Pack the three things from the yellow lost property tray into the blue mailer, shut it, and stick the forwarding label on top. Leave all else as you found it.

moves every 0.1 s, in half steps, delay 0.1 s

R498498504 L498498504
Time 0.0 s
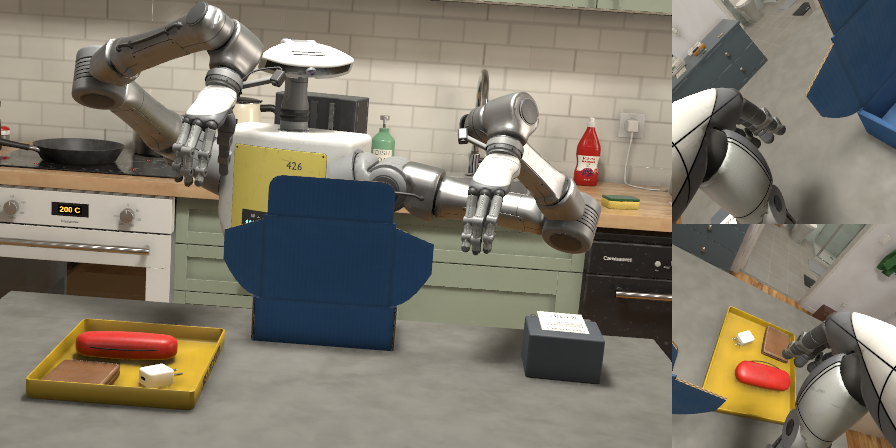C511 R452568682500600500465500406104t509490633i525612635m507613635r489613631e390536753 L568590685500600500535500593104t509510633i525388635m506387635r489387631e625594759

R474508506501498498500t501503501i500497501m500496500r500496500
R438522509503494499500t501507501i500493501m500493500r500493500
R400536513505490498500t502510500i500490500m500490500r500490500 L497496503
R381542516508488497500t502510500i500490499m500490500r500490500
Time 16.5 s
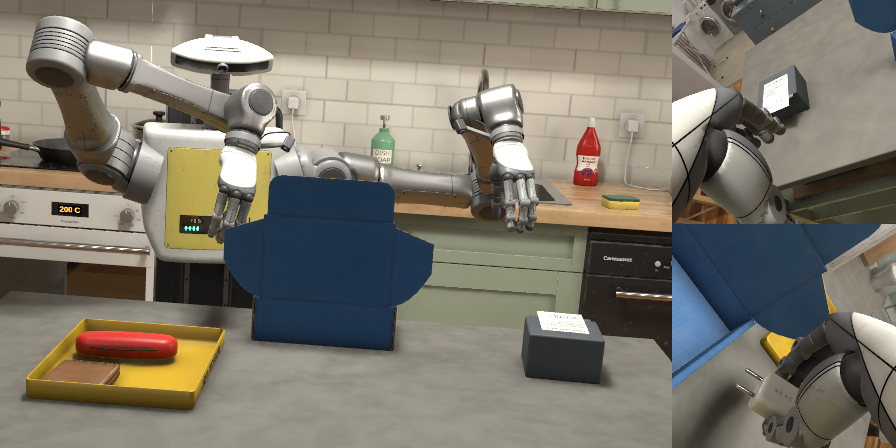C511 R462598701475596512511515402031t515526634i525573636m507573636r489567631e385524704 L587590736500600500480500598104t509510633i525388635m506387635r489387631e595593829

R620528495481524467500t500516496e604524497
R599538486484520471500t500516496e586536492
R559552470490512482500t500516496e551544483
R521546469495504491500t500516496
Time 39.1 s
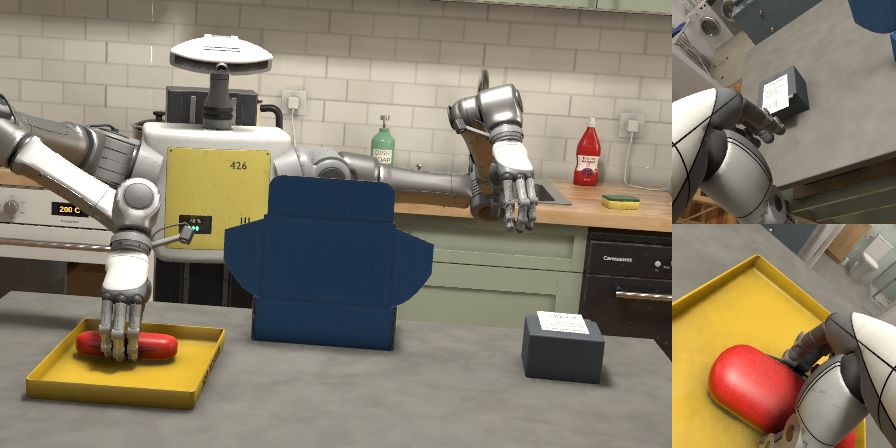C511 R428633641500600499500499400060t512511634i525586635m506589635r489587631e348553699 L587590736500600500480500598104t509510633i525388635m506387635r489387631e595594829

R498494502t501523497i499488499m500494499r500497500
R498474502t501521497m500494499r500496499
R497448504500502500500t501522497i499486498m500492499r500495499
R492418513500506502500t501522497e501450518
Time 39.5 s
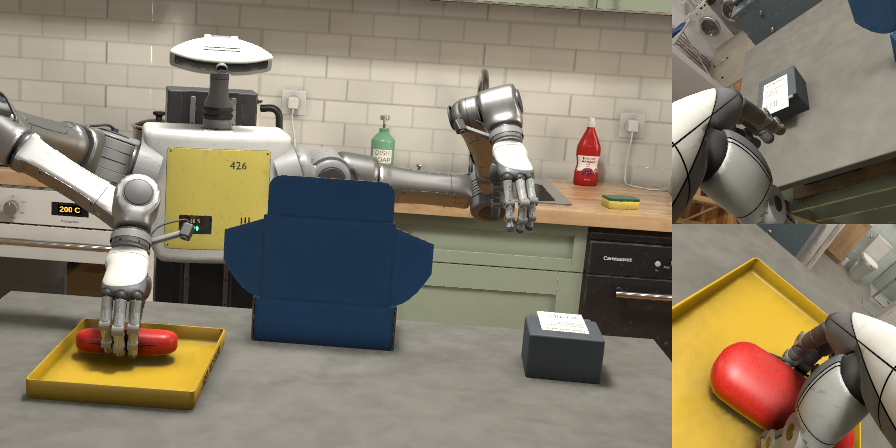C511 R428630641501600499500499400055t513514634i525585635m506587635r489586631e348553699 L587590736500600500480500598104t509510633i525388635m506387635r489387631e595594829

R487400522501510506500t501522497e502436525
R479408531503516508500t501522497m500494499e504440525
R476428539503520510500t501523497e505450521
R474444551504520513500t501523497e512456518
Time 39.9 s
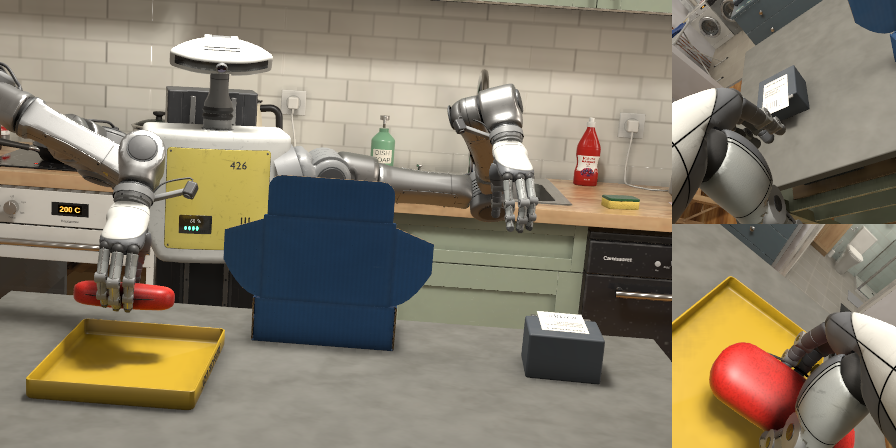C511 R425612646497600500491500400055t513514634i525584635m507586635r489586631e347541704 L587590736500600500480500598104t509510633i525388635m506387635r489387631e595594829

R478450566510518518500t501523497e518452517
R485460591517514525500t501523497e532448515
R494470612522510531500t501523496e547446513
R502482626525506534500t501523496e560452507
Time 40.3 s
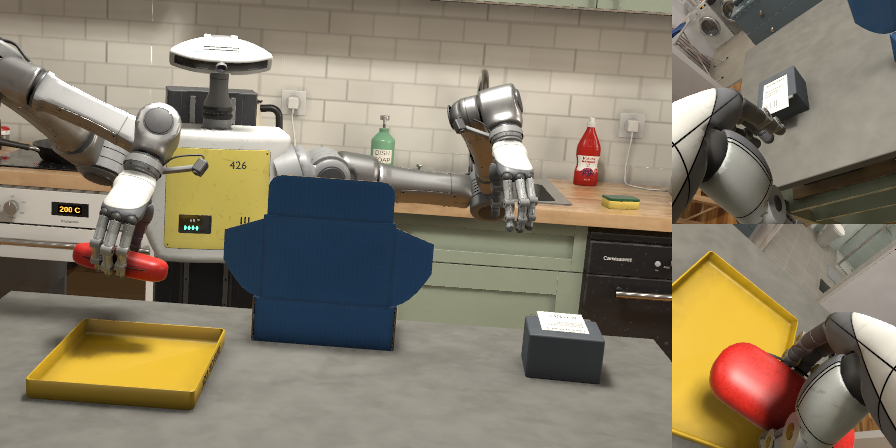C511 R421603661484598508480505402055t513514634i525584635m507586635r489586631e349532708 L587590736500600500480500598104t509510633i525388635m506387635r489387631e595594829

R508492628529502537500t501523496e568456502
R512500627531498535500t501522497e577460499
R520504626532496533500t501522497e587464499
R541502619527496526500t501522497
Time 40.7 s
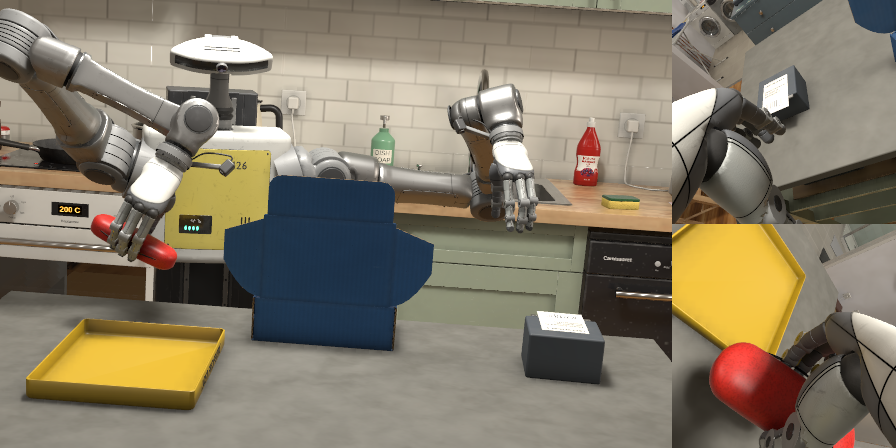C511 R422602688462589526476518405055t513514634i525585635m507586635r489586631e361522710 L587590736500600500480500598104t509510633i525388635m506387635r489387631e595594829

R566500605519496519500t501523497
R592500574509496505500t500523496
R613502543499494492500t500523496
R621500514491494480500t500523496
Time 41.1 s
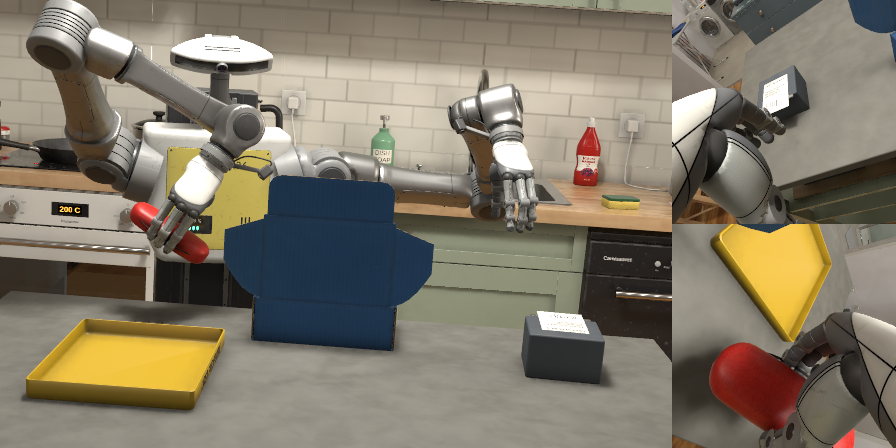C511 R437602706452582533477525406055t513514634i525584635m507586635r489586631e382517710 L587590736500600500480500598104t509510633i525388635m506387635r489387631e595593829

R624500498486496474500t500522497
R624498492484496471500t500522497
R627500490482496469500t500523496e574510505
R627500490482494469500t500523496e574510509
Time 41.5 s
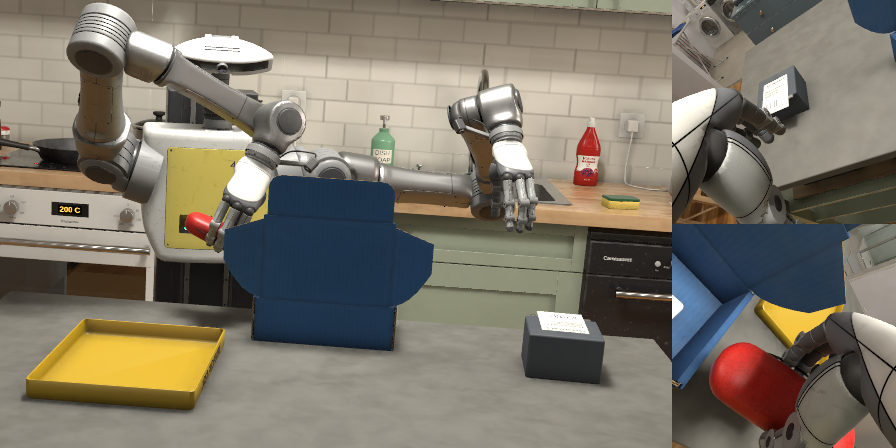C511 R463602705466591523485518403055t513514634i525584635m507586635r489586631e399517710 L587590736500600500480500598104t509510633i525388635m506387635r489387631e595593829

R625500490482494471500t500523496
R623500490482496471500t500522497
R623502488480496469500t500522497
R622506483480496469500t500523496
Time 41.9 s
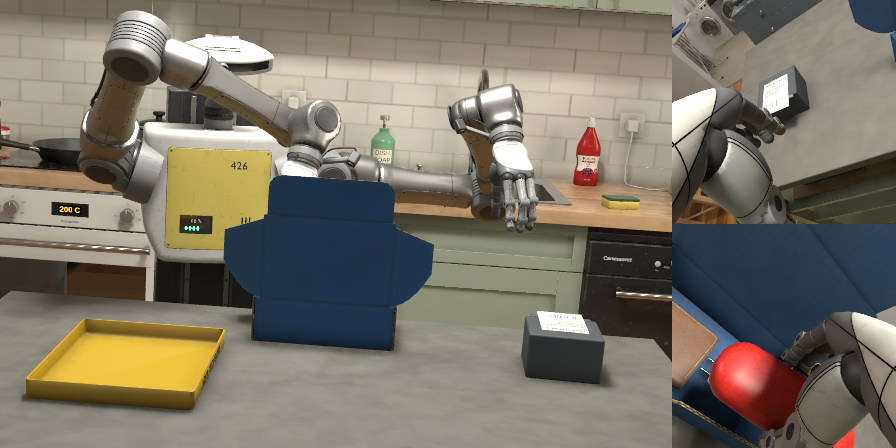C511 R489603703483598510490509401055t513514634i525584635m507586635r489586631e414520712 L587590736500600500480500598104t509510633i525388635m506387635r489387631e595593829

R614514480482494471500t500523496
R577532471489496480500t500523496i499488499e549540495
R538546463494498487500t500523496e528538488
R510534473t500522496e512528488
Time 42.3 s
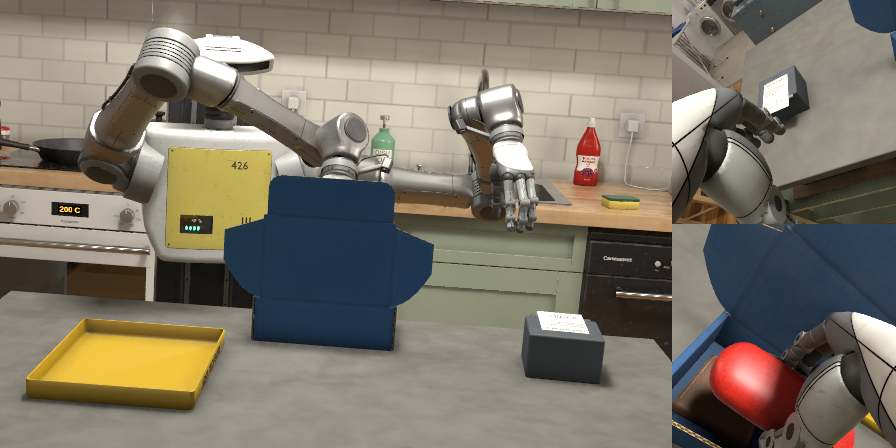C511 R510607697498600501494500400055t513514634i525585635m507586635r489586631e426526713 L587590736500600500480500598104t509510633i525388635m506387635r489387631e595593829

R499514490t500522496
Rt500522496
Rt500523496r501496500
R500502502t500523496
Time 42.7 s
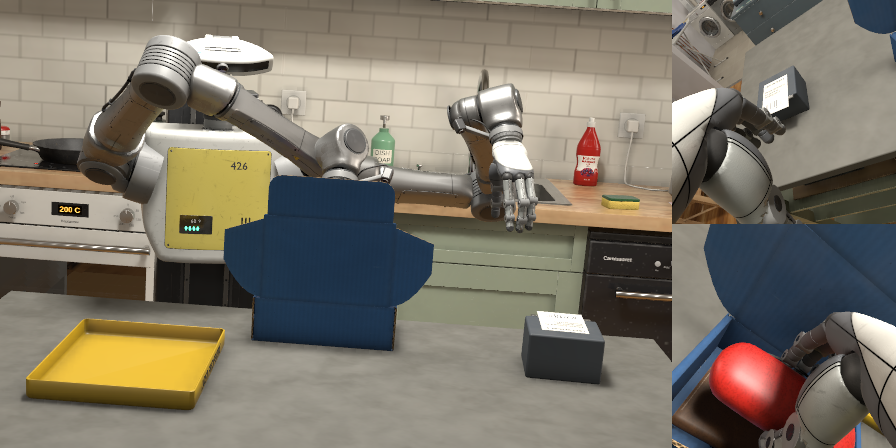C511 R510610695500600500494500400055t513514634i525585635m507586635r489586631e427529711 L587590736500600500480500598104t509510633i525388635m506387635r489387631e595593829

R499522496t500523496
R497544492t500522496
R497556492t500522496
R499552494t500523496
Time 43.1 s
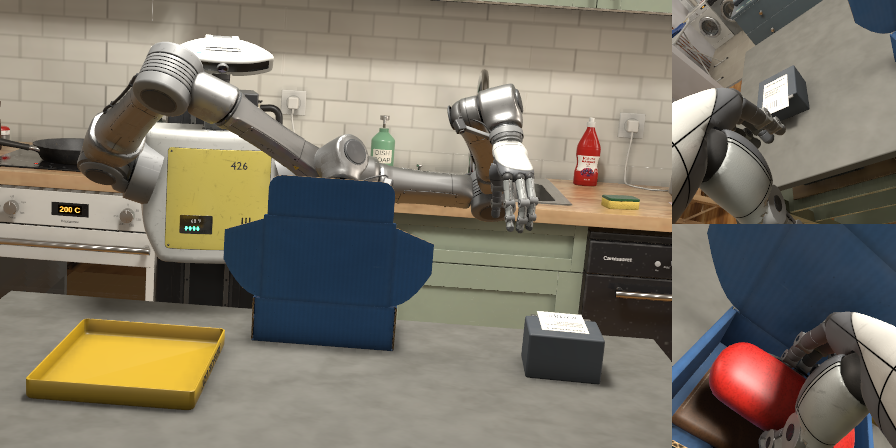C511 R511617693500600500494500400055t513514634i525584635m507586635r489586631e428532710 L587590736500600500480500598104t509510633i525388635m506387635r489387631e595593829

R496542497t500523497
R496534499t500523497
R498526502t500523497
R498518502t500523496e512510502
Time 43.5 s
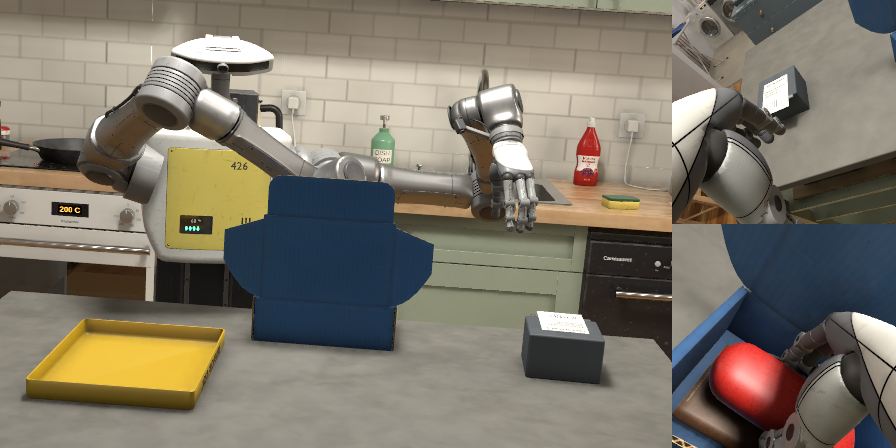C511 R511626693500600500494500400055t513514634i525584635m507586635r489586631e430538708 L587590736500600500480500598104t509510633i525388635m506387635r489387631e595593829

R498508502t500523496
Rt500523496
Rt500522496
Rt499522496
Rt499517498i499491499m500495499r500497500 Lt500498500i500502500m500502500r500502500
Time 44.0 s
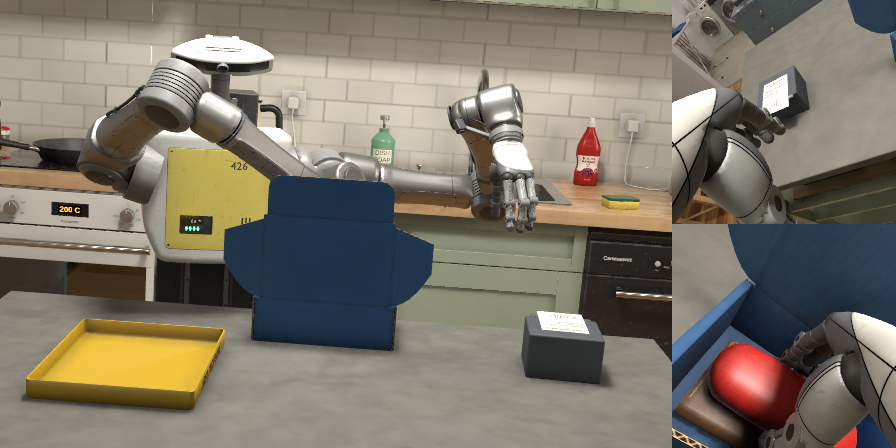C511 R511628693500600500494500400055t513514634i525585636m507586635r489586631e431539708 L587590736500600500480500598104t509510633i525388635m506387635r489387631e595593829

Rt500506500i500497500m500498500r500499500 Lt501495501i500505501m500505500r500505500
Rt500499500i500501500m500501500r500501500 Lt501492500i500508500m500508500r500508500
R498496502 Lt501491500i500509500m500510500r500510500
R498492502i500501500m500501500r500501500 Lt502490500i500510500m500511500r500510500
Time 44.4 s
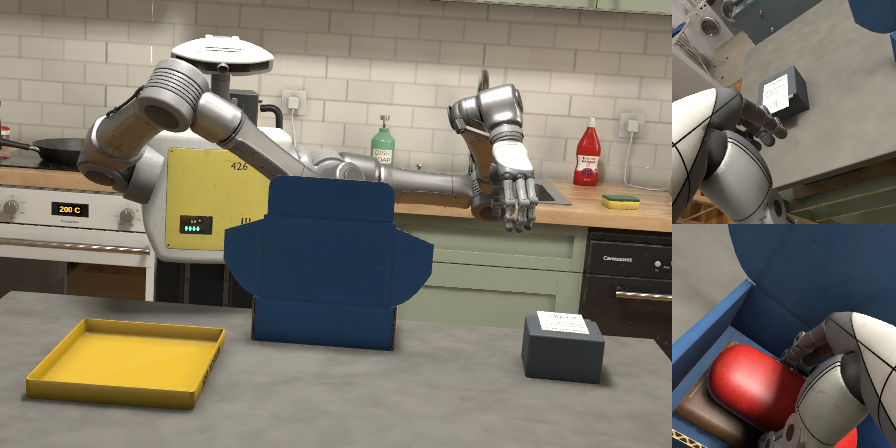C511 R511628693500600500494500400059t512512634i525586636m507587635r489587631e431539708 L587590736500600500480500598091t510503634i525396636m506394635r489394631e595593829

R498478502t500501500i500501500m500501500r500501500 Lt502490500i500509500m500511500r500510500
R497460504t500499500i500502500m500503500r500503500 Lt501495500i500505500m500505500r500505500
R497438506i500502500r500502500 Lt501496500i500504500m500504500r500505500
R494422513t500499500 Lt500492500i500504500
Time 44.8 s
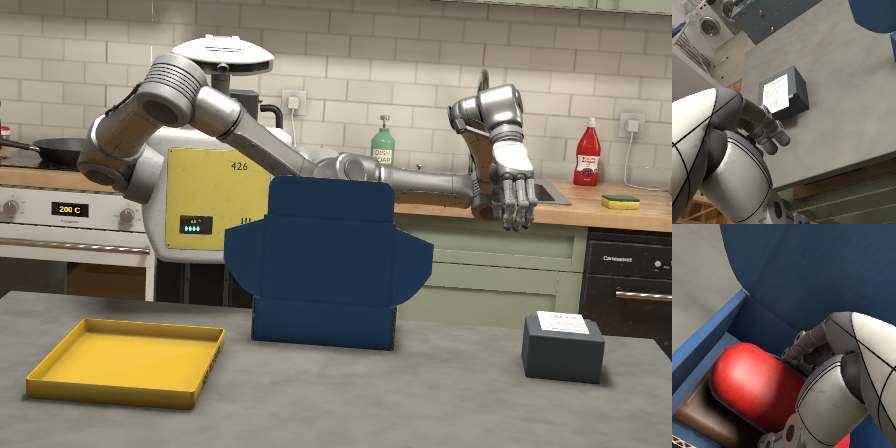C511 R511622693501600500494500400062t512510634i525588636m507589635r489589631e430537708 L587590736500600500480500598071t512493634i525405636m506405635r489404631e595593829

R480408527m500499500e476442523 Lt500499500i500501500m500501500r500501500
R462402541t500501500i500501500m500499500 Lt500501500i500501500m500501500r500501500
R446404551t500502500
R435416555
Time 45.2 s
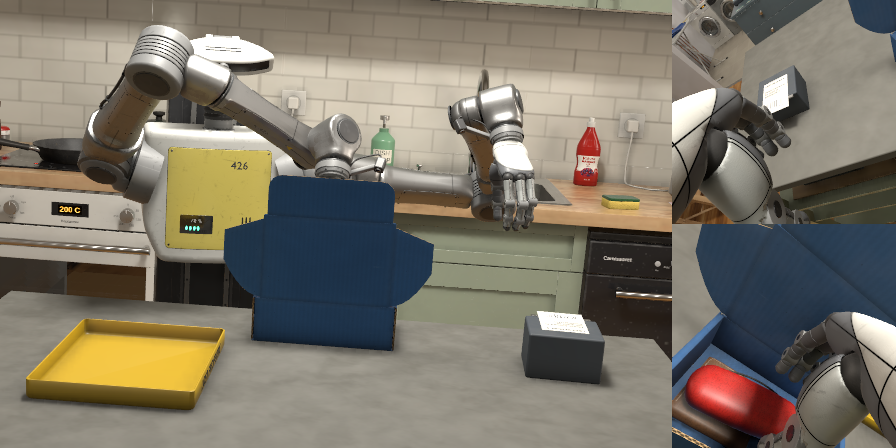C511 R506604699501600499494499400063t512510634i525589636m507589635r489589631e423525712 L587590736500600500480500598067t512490634i525408636m506407635r489407631e595593829

R440434548
R454452538
R475474521r499501500
R491490509
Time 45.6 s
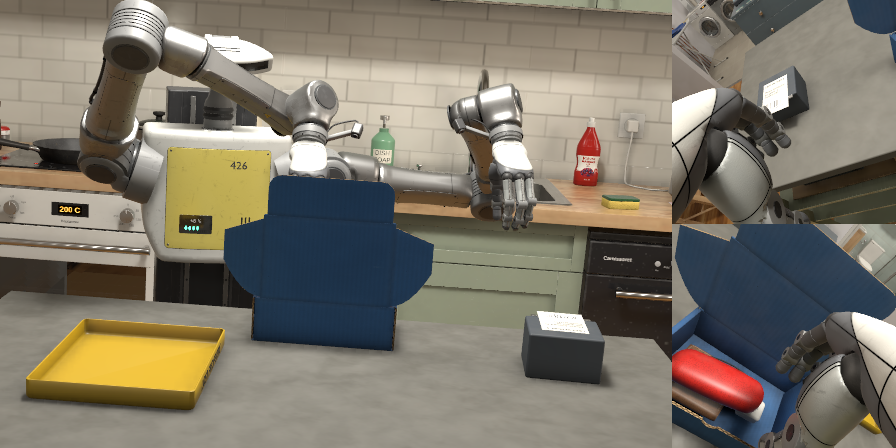C511 R495591707501600499495499400061t512512634i525590636m507589635r489589631e412515716 L586590736500600500480500598067t512491634i525408636m506408635r489407631e595593829

hold
hold
hold
hold
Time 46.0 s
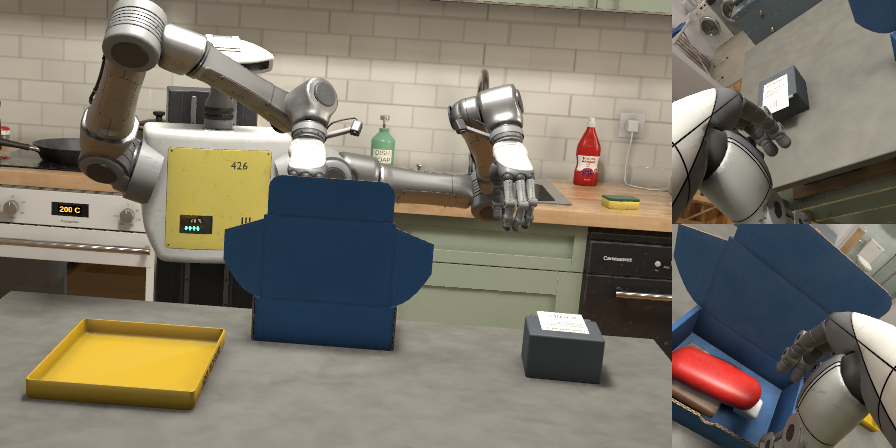C511 R495591708501600500494500400061t512512634i525590636m507589635r488590631e412514716 L587590736500600500480500598067t512491634i525408636m506408635r489407631e595593829

L495496503
R498498502 L495494503
L495496503
hold
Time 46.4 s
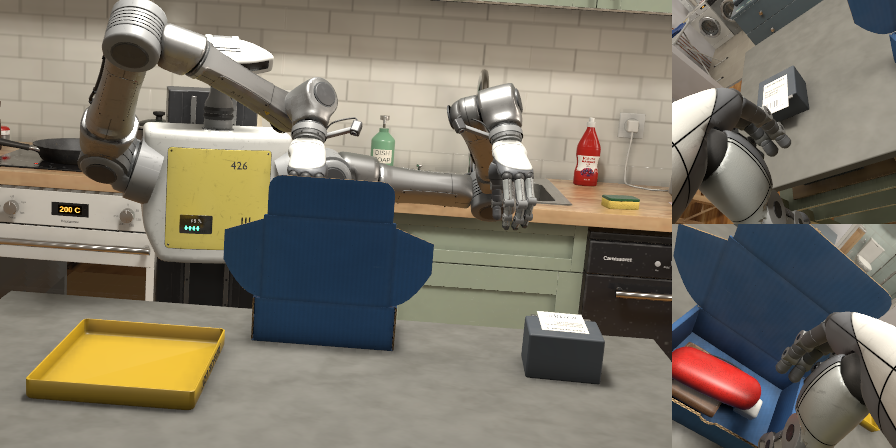C511 R495591708500600500494500400061t512512634i525590636m507589635r488590631e412514716 L586589736500600500480500598067t512491634i525408636m506408635r489407631e595593829

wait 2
B498502499
B495508496
L497496504 B489517492
B483526488
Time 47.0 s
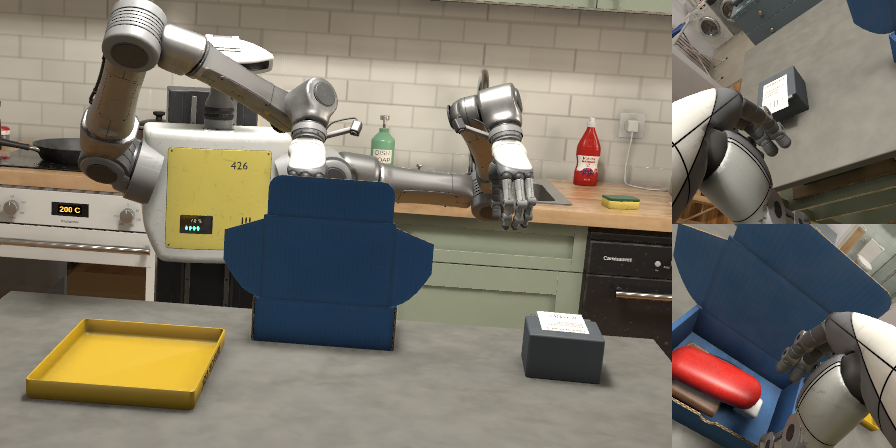C511 R495591708501600500494500400061t512512634i525590636m507589635r488590631e412514718 L586589736500600500480500598067t512491634i525408636m506408635r489407631e596593830

B477535485
B473542481
B470548478
Li500499500 B467553476
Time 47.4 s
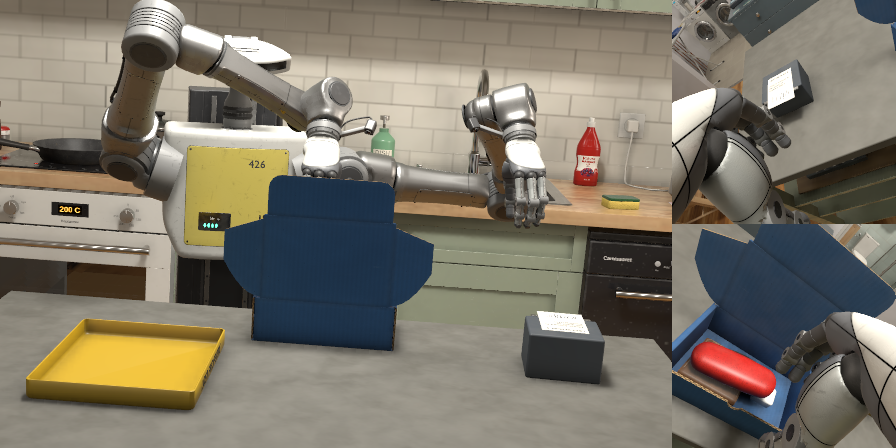C511 R503591717501600500490500401061t512512634i525590636m507589635r488590631e420514730 L595589742500600500484500599067t512491634i525408636m506408635r489407631e608594834

B464557474
B462559473
B461561472
B462561473
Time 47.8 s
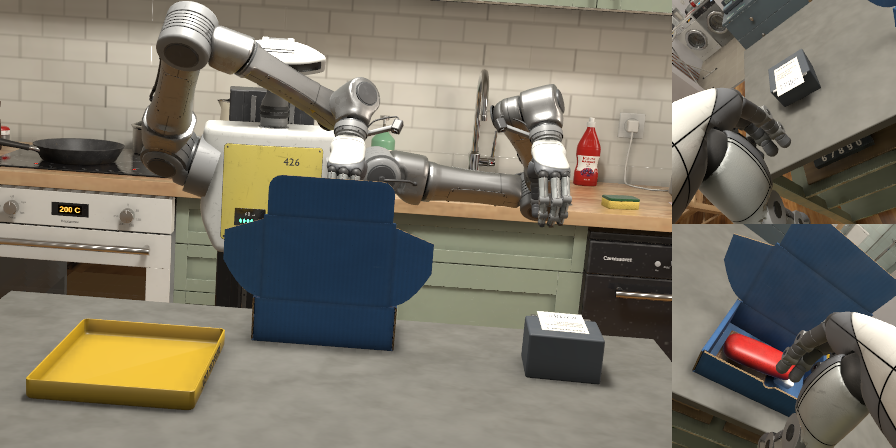C511 R515591731500600500482500402061t512512634i525590636m507589635r488590631e433514750 L609589749500600500492500600067t512491634i525407636m506408635r489407631e628593840

B462560473
B464557474
B467553476
B470547478
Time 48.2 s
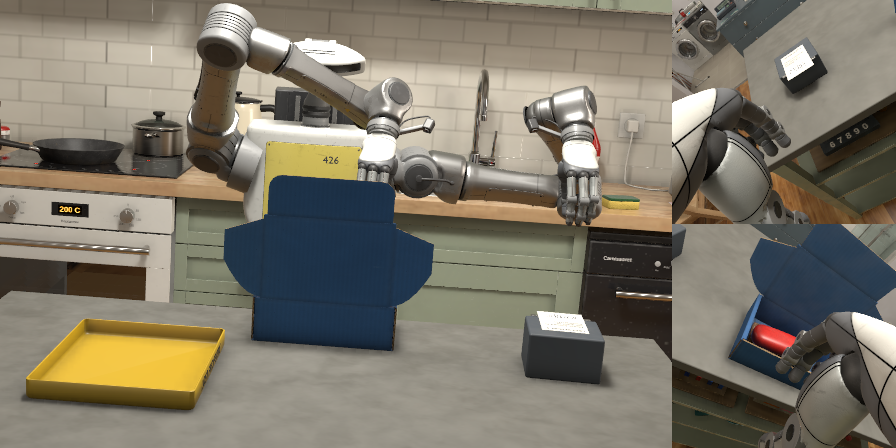C511 R529591746500600500475500403061t512512634i525590636m507589635r488590631e449514770 L624590756500600500499500600067t512491634i525407636m506408635r489407631e651593845

B474541481
B478533485
B484525489
B489517492
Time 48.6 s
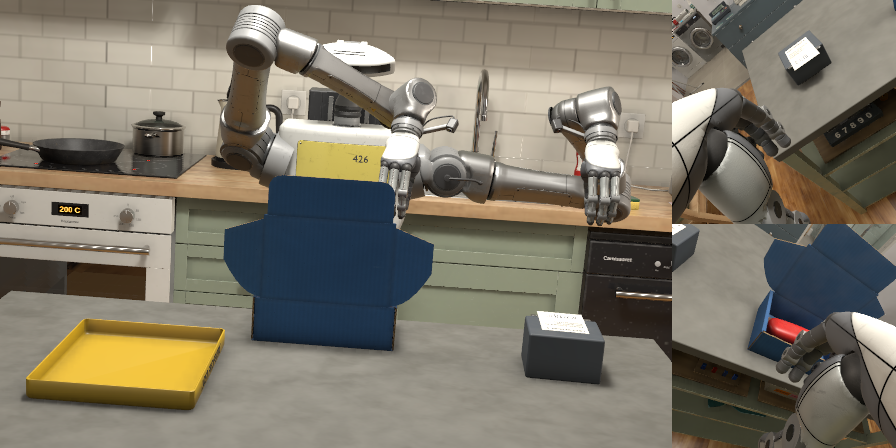C511 R540591755500600499470500405061t512512634i525590636m507589635r488590631e461514784 L636589760500600500505500600067t512491634i525407636m506408635r489407631e667593847

hold
hold
hold
hold
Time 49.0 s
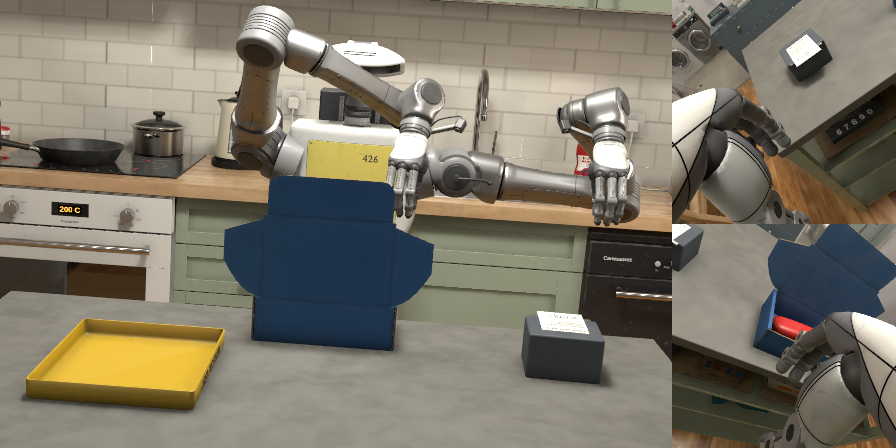C511 R543591757500600499468500405061t512512634i525590636m507589635r488590631e464514787 L638589761500600500506500600067t512491634i525407636m506408635r489407631e671593848

hold
hold
hold
hold
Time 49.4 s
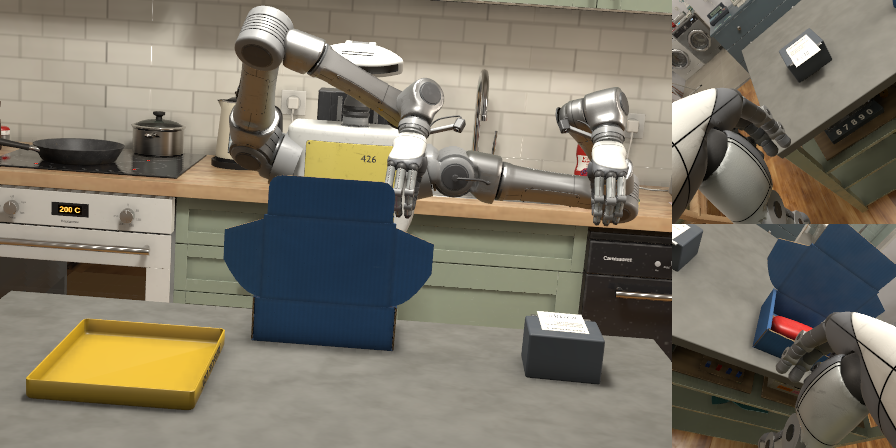C511 R543591757500600499468500405061t512512634i525590636m507589635r488590631e465514787 L638589761500600500506500600067t512491634i525407636m506408635r489407631e671593848

R465506478496494498500t500501500i500499500m500499500r500499500 L466482488490510501500t500499500i500501500m500501500r500501500
R432512452492488497500t501505500i500496500m500495500r500495500 L437466476478522503500t501495500i500504500m500505500r500505500
R405518433489484493500t501508500i500492500m500492500r500492500 L411452463470532504500
R398518428487484494500t502510500i500490500m500495500r500490500 L400446458466536504500t501496500i500505500m500504500
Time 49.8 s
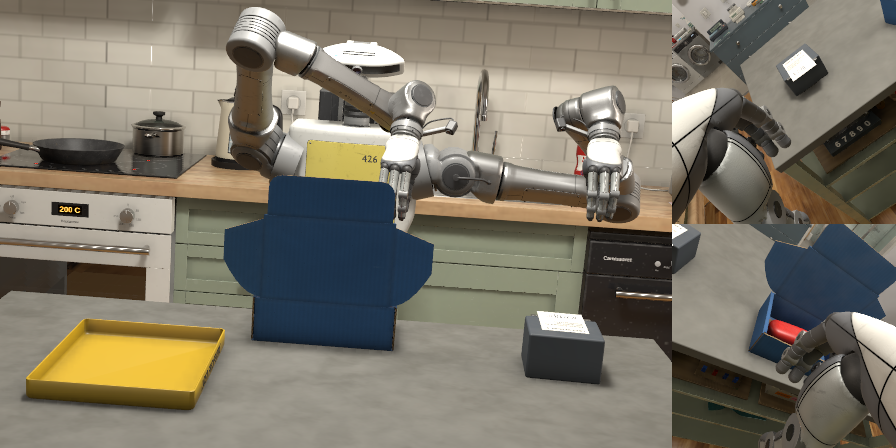C511 R537592752501600497472497404058t512513634i525588636m507588635r488589631e457516786 L633587758499600493514507599064t512489634i525409636m506409635r489409631e671592846

R407518435487486494500t501504500i500495500m500495500r500495500 L398444456462538505500t500491500i500505500
R421516443487488494500t500503500i500496500m500495500r500496500e409534499 L398444456463538507500t500499500i500501500r500501500
R434514452487490496500t500499500m500499500 L398446454463538507500
R436510455487492495500t500505499i499495499m500500499 L393448453463538507500i500499500
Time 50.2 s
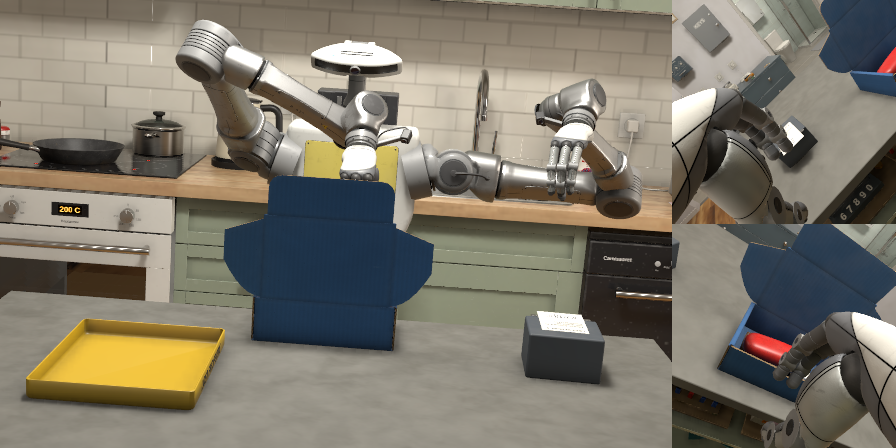C511 R519596738507599489482490402042t514521634i525579636m507580635r488580631e435523784 L612576747492595471538530588052t513482634i525414636m506413635r489412631e670588839

R425514447485490496500t500500501i500499500m500499500 L391450451463536507500
R407518435481488496500t500500501m499500500 L389454449465536506500e485478439
R398524428477488497500t500507499i500497499m500497500 L387458447466534506500e478496420
R405528431478490499500t500502500i500501500m500499500 L387462445467532508500e469524397
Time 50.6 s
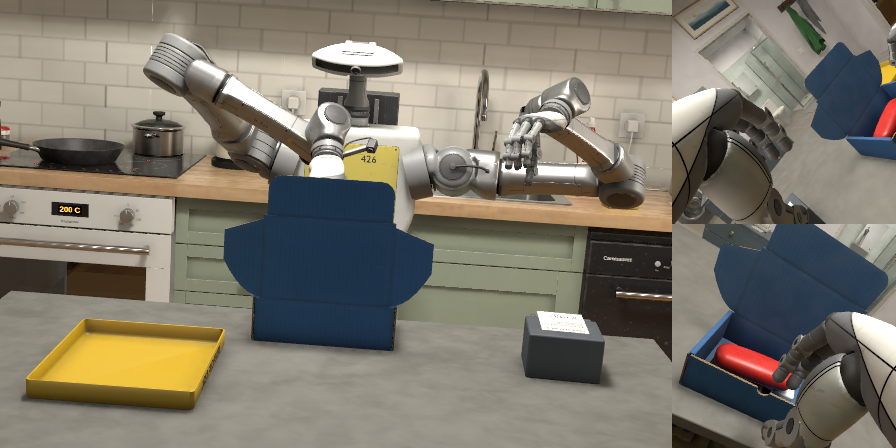C511 R504599726510597479489480403039t514522634i525577636m507579635r488578631e418532785 L590566736479586453556550566056t513485634i525413636m506413635r489413631e668581829

R433544448484492500500 L387464445469530508500e453542379
R464556470492496499500 L389468445468528506500
R486540488496498498500 L387472445470526504500
L385474446470526504500
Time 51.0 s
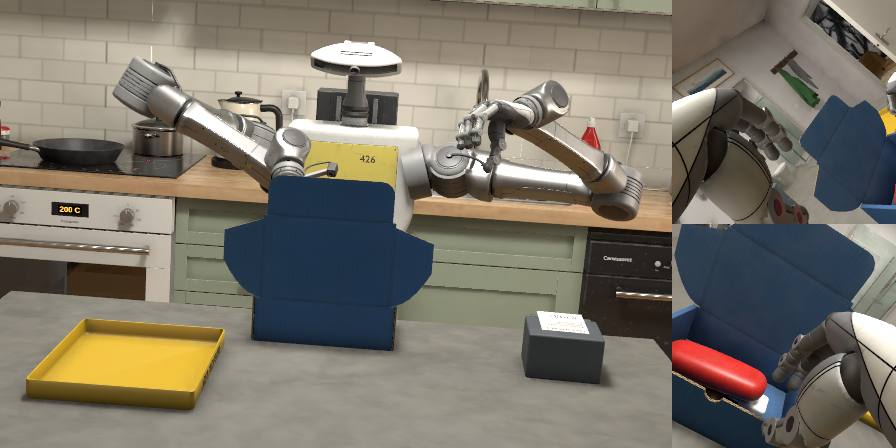C511 R490608714512594469495470405037t514524634i525578636m507578635r488578631e405544786 L567558724465573442566563541056t513485634i525413636m506413635r489413631e659587807

L381478446470524500500
L381482446468520498500
L380488444467518496500
L380492444469516494500
